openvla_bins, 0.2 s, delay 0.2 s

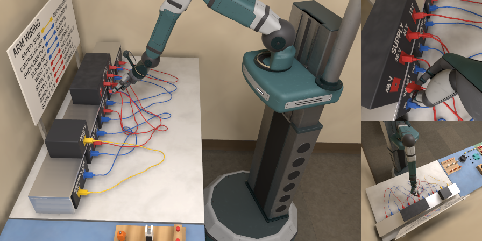R -288 -132 1457, -75 66 3, -1 -5 100, 4, tips 17 32 124, 17 58 126, 6 45 62. Base. Camera 1814, 1 -75 -66

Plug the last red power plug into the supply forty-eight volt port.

120 131 130 130 127 122 0 128 128 128 128 128 128 128 128 128 128 128 128
